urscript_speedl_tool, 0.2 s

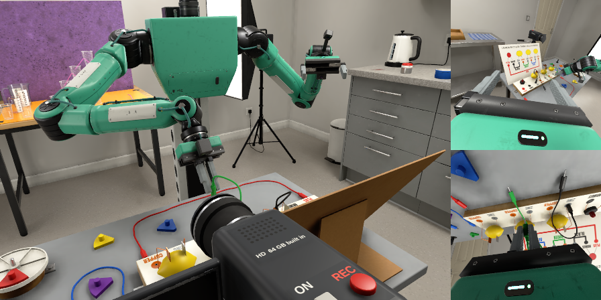R -46 379 673, 30 78 -55, 88 0 48, 11. L 305 168 993, -19 19 -96, -98 2 20, 110. Camera 507, -1 38 92, 100 3 0

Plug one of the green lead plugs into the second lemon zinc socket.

speedl(in_tool([-0.054, 0.029, 0.198, 0.00, 0.00, 0.00]), a=5) # right
rq_move(255) # right
speedl(in_tool([0.000, 0.000, 0.000, 0.00, 0.00, 0.00]), a=5) # left
rq_move(0) # left
